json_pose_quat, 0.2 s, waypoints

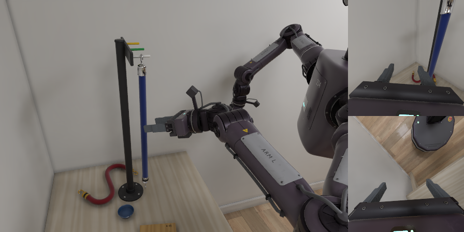R 350 -372 261, 0 0 -100, 0 100 0, 110. L 586 199 530, 95 -2 -31, -8 -98 -17, 65. Base. Camera 348 774 902, 25 -84 -48, -95 -31 3
{"right": {"position": [0.350, -0.372, 0.261], "rotation": [0.001, 0.000, -1.000, -0.001], "gripper": 0.110}, "left": {"position": [0.586, 0.199, 0.530], "rotation": [0.047, -0.804, 0.082, -0.587], "gripper": 0.065}, "base": [0.000, 0.000, 0.000]}

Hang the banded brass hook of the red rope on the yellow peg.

{"right": {"position": [0.350, -0.373, 0.261]}, "left": {"position": [0.599, 0.234, 0.483], "rotation": [0.045, -0.844, 0.088, -0.527]}}
